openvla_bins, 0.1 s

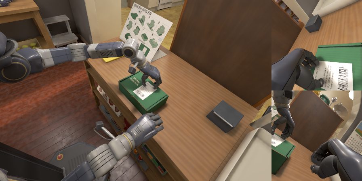R 64 129 527, 49 12 86, 60 -76 -24, 17, tips 15 30 124, 21 63 125, 4 63 125, -12 64 121, -28 65 109. L 78 -27 714, -3 64 77, -98 -16 9, 41, tips 13 -19 124, 21 -75 125, 4 -75 125, -12 -75 122, -27 -77 109. Base. Camera 1485, 7 -63 -77

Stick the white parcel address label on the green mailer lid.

128 128 128 128 128 128 47 128 128 128 128 128 128 128 128 128 128 128 128 128 128 128 121 131 122 128 128 128 108 130 128 128 128 128 128 128 128 128 128 128 128 128 128 128 128 128 128
